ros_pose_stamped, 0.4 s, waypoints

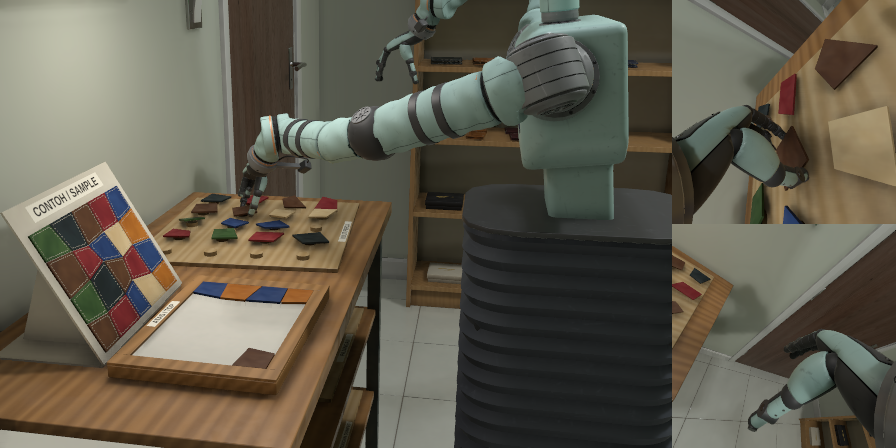R 361 -377 274, 0 0 -100, 91 -42 0, 81, tips 13 -10 103, 18 89 104, 3 90 105. L 640 -96 27, 23 16 -96, -58 81 0, 29, tips 13 -11 105, 13 -69 105, 6 -36 59. Base. Camera 146 1393 486, 19 -93 -30, -98 -20 0
right_pose: {position: {x: 0.3606, y: -0.3774, z: 0.2741}, orientation: {x: -0.843, y: -0.538, z: -0.002, w: 0.001}}
right_gripper: {position: 0.0806}
right_thumb: {thumb_x: 0.0126, thumb_y: -0.0104, thumb_z: 0.1033}
right_index: {index_x: 0.0178, index_y: 0.0890, index_z: 0.1043}
right_middle: {middle_x: 0.0034, middle_y: 0.0896, middle_z: 0.1053}
left_pose: {position: {x: 0.6405, y: -0.0959, z: 0.0271}, orientation: {x: -0.304, y: 0.942, z: 0.042, w: 0.134}}
left_gripper: {position: 0.0292}
left_thumb: {thumb_x: 0.0128, thumb_y: -0.0110, thumb_z: 0.1046}
left_index: {index_x: 0.0131, index_y: -0.0694, index_z: 0.1055}
left_middle: {middle_x: 0.0055, middle_y: -0.0362, middle_z: 0.0592}
base: {forward: 0.0000, left: 0.0000, turn_left: 0.000}

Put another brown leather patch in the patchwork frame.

right_pose: {position: {x: 0.3607, y: -0.3774, z: 0.2740}, orientation: {x: -0.843, y: -0.538, z: -0.002, w: 0.001}}
left_pose: {position: {x: 0.6331, y: -0.0473, z: 0.0593}, orientation: {x: -0.347, y: 0.930, z: 0.047, w: 0.112}}
left_gripper: {position: 0.0143}
left_thumb: {thumb_x: 0.0134, thumb_y: -0.0177, thumb_z: 0.1043}
left_index: {index_x: 0.0136, index_y: -0.0624, index_z: 0.1053}
left_middle: {middle_x: 0.0055, middle_y: -0.0362, middle_z: 0.0553}
base: {forward: 0.0000, left: 0.0001, turn_left: 0.000}
